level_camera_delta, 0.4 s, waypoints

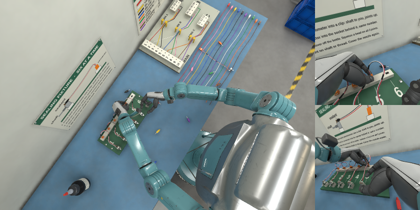R -68 1066 196, -49 52 -69, -79 7 61, 18, tips 15 24 124, 15 70 125, 6 44 74. L -184 1087 230, 20 88 43, 86 5 -50, 0, tips 15 -37 124, 16 -55 125, 6 -44 63. Base. Camera 1139, 0 98 20, 100 0 0

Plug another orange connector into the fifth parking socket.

R500500500500500500501t500500500i500500500m500500500 L500504500t502486495i502514494m500500500
